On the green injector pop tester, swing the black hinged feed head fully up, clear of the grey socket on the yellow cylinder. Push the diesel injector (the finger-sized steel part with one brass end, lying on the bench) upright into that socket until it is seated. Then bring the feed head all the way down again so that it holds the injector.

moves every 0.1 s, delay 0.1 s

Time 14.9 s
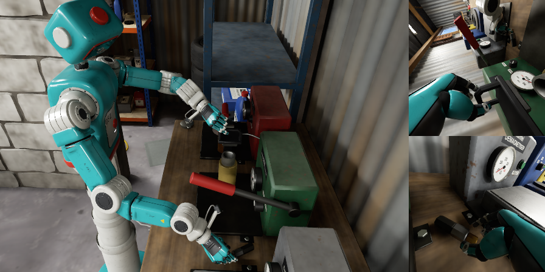C534 R523673359555579528546500411017t510512582i510549583m504529549r493526544l486526539e443640382 L520619424578562494494518598007t510481582i510458583m504472549r493473544l486474540e472612491

hold
Lt500496500i501506500
Lt500495500i500504500
Lt500494500i500501500
L499497503498500500500t500495500i500501499
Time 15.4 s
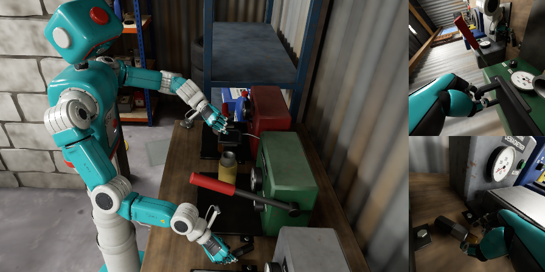C534 R523673359555579528546500411017t510512582i510549583m504529549r493526544l486526539e443640382 L520619424578562494494518598000t510476582i510461584m504472549r493473544l486474540e472612491

L499493505493500500500t500494499i501508498
L499489508488500500500t502486493i504520492m500500499r500500499l500500499
L499485512485500500500t504476485i507531482m500500498r500500498l500500498
L499484515483500501500t504471478i509536473
L498485517482500501500i508532475m500500498r500500498l501500498
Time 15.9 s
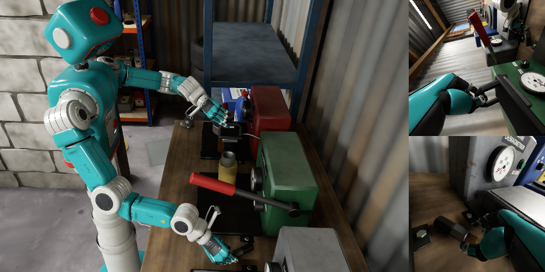C534 R523673359555579528546500411017t510512582i510549583m504529549r493526544l486526539e443641382 L521614427578560481494538592000t511470581i511466583m504472547r493473542l486474538e469614497

L498486518482500500500m500500498r500500498
L498488517482500500500t503474481i508531476m500500498l501500498
L498490517482500501500m500500498r500500498
L498491519482500501500m500500498
L497491520482500500500m500500498r500500498l500500498
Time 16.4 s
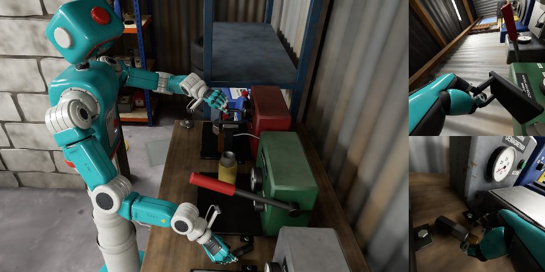C534 R523673359555579528546500411017t510512582i510549583m504529549r493526544l486526539e443641382 L521609436577552462493566575000t513469580i511466583m504471544r494473539l486474536e463619504

L497493521482500500500m500500498
L497496521482499501500t500473481
L496498521482499501500t499472480i507529477r500499499l500499499
L497501521482500501500m500499499
L497503522482500501500
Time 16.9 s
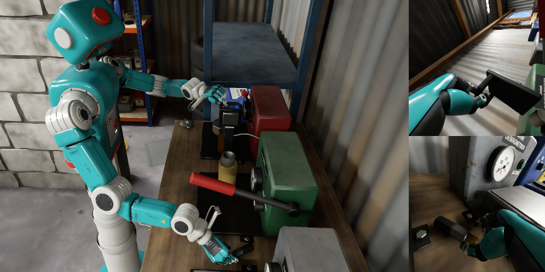C534 R523673359555579528546500411017t510512582i510549583m504529549r493526544l486526539e443641382 L522609446576537447492587548000t514471581i511468582m504471542r494473538l486473534e456624510

L496503520485500501500r500499499l500499500
L497503517491500500500
L497502513496500500500t498472480
L496500511t501472480i507529476
L496499510
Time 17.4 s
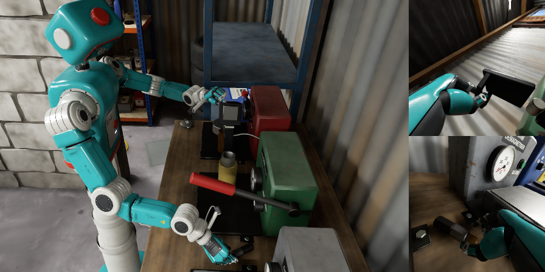C534 R523673359555579528546500411017t510512582i510549583m504529549r493526544l486526539e442641382 L522611450576528441492594534000t515471581i511467582m504470542r494472537l486472534e453624512

hold
L497499509
hold
hold
L497498506t499485492i503518490
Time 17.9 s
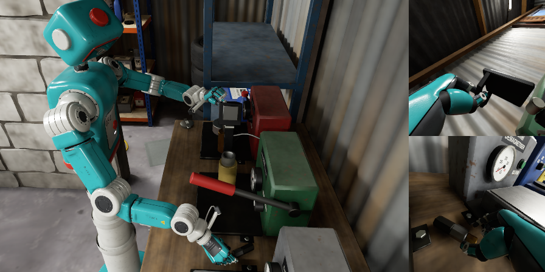C534 R523673359555579528546500411017t510512582i510549583m504529549r493526544l486526539e443641382 L522612451576528441492594534000t516469580i512466583m504470542r494472537l486472534e452623513

R497498503 L497496503t500501500i500501500
Lt500502500i500498500
L496497503500500501500t500502500i500496500
Lt497508500i499491499m500500502r500500501l500500501
R499500499 Lt494511499i499488498m500500504r500502502l500500502
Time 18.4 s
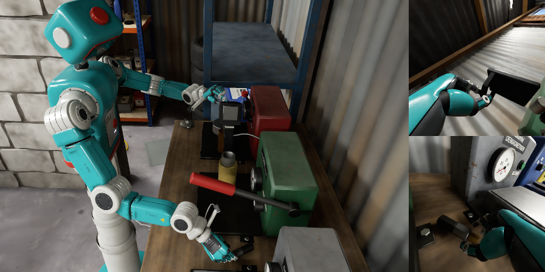C534 R522673360555579528546499411017t510512582i510549583m504529549r493526544l486526539e443641382 L521610452576528442491594534002t518477582i511461584m504470542r494472537l486472534e452624513

R499500498 Lt492512499m500501505r500501504l500501502
Lt494507500i499495500m500501505r500501502l500502504
Lt497502501i499500501r500500502l500501502
Lt500499501m500500502r500500503l500501503
R498500501 L498499501r500500502l500500501
